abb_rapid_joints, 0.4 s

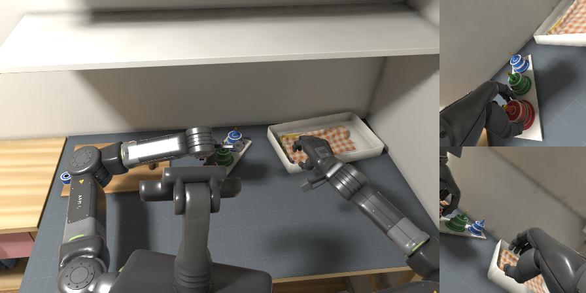R joints 99 67 -71 116 -126 33 -142, 626 -198 107, 54 30 -79, 69 38 61, 30, tips 15 24 124, 21 69 125, 4 69 125, -13 70 122, -28 72 109. L joints 110 27 -77 104 58 -98 78, 587 70 48, 0 0 -100, -99 -12 0, 49, tips 15 -14 125, 24 -79 126, 6 -78 125, -10 -41 60, -22 -41 55. Torso joints 99. Base. Camera -198 -105 855, 73 14 -67, 19 -98 1
T_ROB_R: MoveAbsJ [99.4,66.8,-71.3,115.9,-125.7,32.8,-141.8], vmax, fine, tool0;
T_ROB_R: g_MoveTo 30.4;
T_ROB_R: Set_thumb [15.0,24.1,124.2];
T_ROB_R: Set_index [21.2,69.5,125.4];
T_ROB_R: Set_middle [3.9,69.5,124.9];
T_ROB_R: Set_ring [-12.5,70.2,122.0];
T_ROB_R: Set_little [-27.9,71.6,109.4];
T_ROB_L: MoveAbsJ [110.3,27.2,-76.5,103.9,58.5,-97.7,77.5], vmax, fine, tool0;
T_ROB_L: g_MoveTo 49.3;
T_ROB_L: Set_thumb [14.9,-14.3,124.6];
T_ROB_L: Set_index [23.9,-78.8,125.6];
T_ROB_L: Set_middle [6.4,-78.4,124.9];
T_ROB_L: Set_ring [-10.3,-41.5,60.1];
T_ROB_L: Set_little [-21.7,-40.6,54.9];
Set_torso [99.2];
Set_base [0.0,0.0,0.0];

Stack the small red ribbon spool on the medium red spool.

T_ROB_R: MoveAbsJ [99.6,66.8,-71.2,116.0,-125.5,33.0,-141.9], vmax, fine, tool0;
T_ROB_R: g_MoveTo 30.2;
T_ROB_R: Set_thumb [15.0,24.2,124.2];
T_ROB_R: Set_index [21.3,70.1,125.4];
T_ROB_R: Set_middle [3.9,69.5,124.7];
T_ROB_R: Set_ring [-12.6,70.4,122.0];
T_ROB_R: Set_little [-27.8,71.6,109.4];
T_ROB_L: MoveAbsJ [113.5,26.7,-75.7,102.5,61.3,-98.9,76.4], vmax, fine, tool0;
T_ROB_L: g_MoveTo 48.9;
T_ROB_L: Set_thumb [14.9,-14.9,124.6];
T_ROB_L: Set_index [23.8,-79.1,125.6];
T_ROB_L: Set_middle [6.3,-78.6,124.9];
T_ROB_L: Set_ring [-10.3,-40.6,65.2];
T_ROB_L: Set_little [-21.5,-39.2,59.2];
Set_torso [98.3];
